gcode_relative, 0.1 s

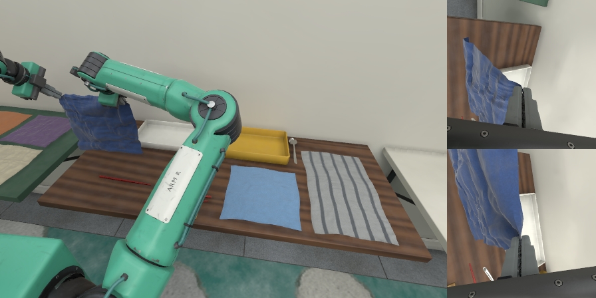R 674 -24 312, 64 15 -75, 77 -3 64, 2. L 683 219 313, 62 -20 -76, 77 -4 64, 2. Base. Camera -41 -431 698, 78 4 -62, 8 -100 4

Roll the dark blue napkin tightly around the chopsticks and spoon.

T1 G91 G1 X0.0 Y0.0 Z0.0 A0.0 B0.0 C0.0 S4.5
T2 G91 G1 X0.0 Y0.0 Z0.0 A0.0 B0.0 C0.0 S0.1
